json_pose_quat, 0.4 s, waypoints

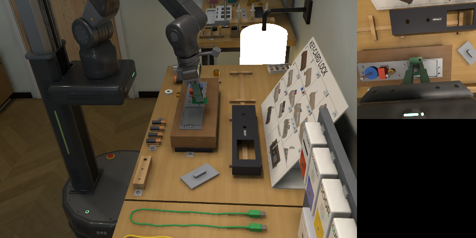R 484 -278 131, 18 0 -98, 2 -100 1, 15. Camera 584 -1263 721, -14 81 -56, 99 12 -8
{"arm": {"position": [0.484, -0.278, 0.131], "rotation": [0.003, 0.996, 0.010, 0.091], "gripper": 0.015}}

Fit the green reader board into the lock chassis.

{"arm": {"position": [0.458, -0.223, 0.118], "rotation": [0.001, 0.996, 0.009, 0.090], "gripper": 0.011}}
